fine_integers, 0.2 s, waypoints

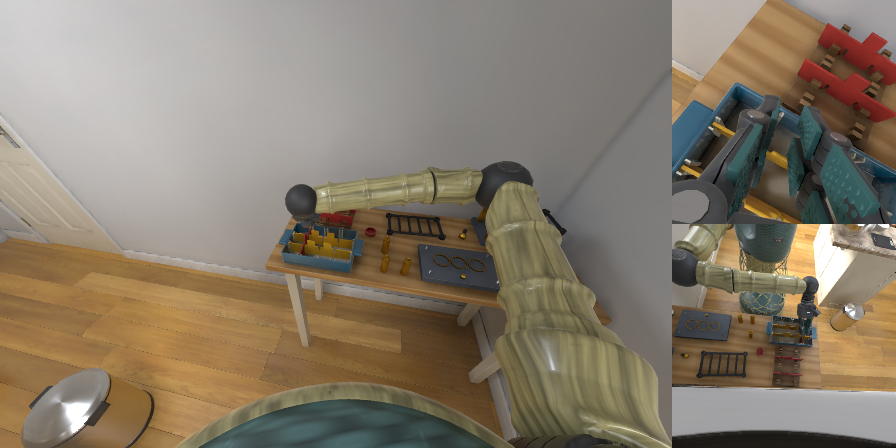R 771 -13 130, 64 -8 -77, -10 -99 1, 19. Camera 134 -13 642, 75 -11 -65, -15 -99 0
77101,-1279,12971,29067,-1376,10499,1899

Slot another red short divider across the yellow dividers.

78933,-2556,12971,29687,994,10762,1900
